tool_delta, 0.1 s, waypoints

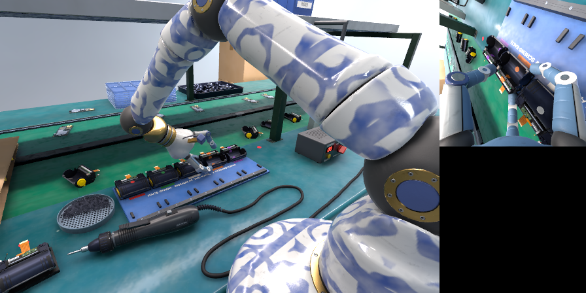R -34 356 646, 64 63 45, -52 78 -36, 67, tips 0 -41 146, 36 20 146, -37 21 146. Base. Camera 399, 1 44 90, 100 -3 0

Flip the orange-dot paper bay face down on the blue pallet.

R499500499500500500499t500501501i500500500m500500500 B501500500
